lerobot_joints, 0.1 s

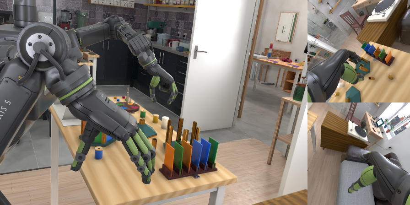R joints 8 57 45 123 70 -114 8, 331 -458 1102, 0 0 -100, 100 0 0, 96, tips 15 -12 123, 21 106 124, 4 106 125, -13 107 122, -28 104 102. L joints 113 50 -108 124 65 -71 79, 463 164 1050, -1 0 -100, -100 2 1, 40, tips 16 -22 124, 23 -76 125, 6 -78 125, -10 -40 65, -21 -39 59. Torso joints 448. Base. Camera 360 -902 1356, 7 96 -29, 99 -4 10
{"right_j1.pos": 8.1, "right_j2.pos": 56.5, "right_j3.pos": 44.6, "right_j4.pos": 123.0, "right_j5.pos": 70.0, "right_j6.pos": -113.9, "right_j7.pos": 8.2, "right_grip.pos": 100, "right_thumb_x.pos": 14.9, "right_thumb_y.pos": -12.0, "right_thumb_z.pos": 123.1, "right_index_x.pos": 21.1, "right_index_y.pos": 105.6, "right_index_z.pos": 124.2, "right_middle_x.pos": 3.9, "right_middle_y.pos": 106.3, "right_middle_z.pos": 125.3, "right_ring_x.pos": -12.5, "right_ring_y.pos": 106.7, "right_ring_z.pos": 121.6, "right_little_x.pos": -28.1, "right_little_y.pos": 104.4, "right_little_z.pos": 102.2, "left_j1.pos": 112.8, "left_j2.pos": 50.1, "left_j3.pos": -108.4, "left_j4.pos": 124.0, "left_j5.pos": 65.4, "left_j6.pos": -70.8, "left_j7.pos": 78.7, "left_grip.pos": 42, "left_thumb_x.pos": 15.6, "left_thumb_y.pos": -22.1, "left_thumb_z.pos": 123.6, "left_index_x.pos": 23.4, "left_index_y.pos": -76.2, "left_index_z.pos": 125.3, "left_middle_x.pos": 5.8, "left_middle_y.pos": -77.9, "left_middle_z.pos": 124.5, "left_ring_x.pos": -10.1, "left_ring_y.pos": -40.2, "left_ring_z.pos": 65.0, "left_little_x.pos": -21.3, "left_little_y.pos": -39.0, "left_little_z.pos": 58.9, "t1.pos": 447.7, "forward.pos": 0.0, "left.pos": 0.0, "turn_left.pos": 0.0}

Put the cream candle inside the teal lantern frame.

{"right_j1.pos": 8.0, "right_j2.pos": 56.5, "right_j3.pos": 44.6, "right_j4.pos": 123.1, "right_j5.pos": 70.0, "right_j6.pos": -113.9, "right_j7.pos": 8.1, "right_grip.pos": 100, "right_thumb_x.pos": 14.9, "right_thumb_y.pos": -12.0, "right_thumb_z.pos": 123.1, "right_index_x.pos": 21.1, "right_index_y.pos": 105.6, "right_index_z.pos": 124.3, "right_middle_x.pos": 3.9, "right_middle_y.pos": 106.3, "right_middle_z.pos": 125.3, "right_ring_x.pos": -12.6, "right_ring_y.pos": 106.7, "right_ring_z.pos": 121.6, "right_little_x.pos": -28.1, "right_little_y.pos": 104.3, "right_little_z.pos": 102.2, "left_j1.pos": 111.2, "left_j2.pos": 59.6, "left_j3.pos": -112.3, "left_j4.pos": 122.1, "left_j5.pos": 62.7, "left_j6.pos": -64.2, "left_j7.pos": 69.0, "left_grip.pos": 26, "left_thumb_x.pos": 15.8, "left_thumb_y.pos": -25.0, "left_thumb_z.pos": 122.7, "left_index_x.pos": 23.2, "left_index_y.pos": -71.8, "left_index_z.pos": 124.6, "left_middle_x.pos": 5.8, "left_middle_y.pos": -73.2, "left_middle_z.pos": 124.2, "left_ring_x.pos": -10.2, "left_ring_y.pos": -40.2, "left_ring_z.pos": 64.8, "left_little_x.pos": -21.0, "left_little_y.pos": -39.0, "left_little_z.pos": 58.8, "t1.pos": 447.9, "forward.pos": 0.0, "left.pos": 0.2, "turn_left.pos": 0.0}
